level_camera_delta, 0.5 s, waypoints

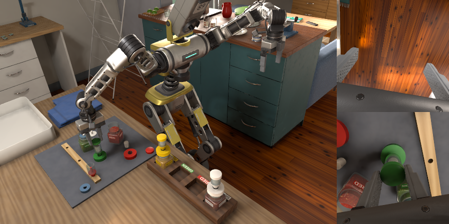R -385 780 974, 0 100 0, -81 0 -59, 38. L 414 563 1166, 0 100 0, 76 0 65, 110. Base. Camera 894, -4 56 83, 100 8 0

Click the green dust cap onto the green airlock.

R500518500500500500490 L500500500 B499500500
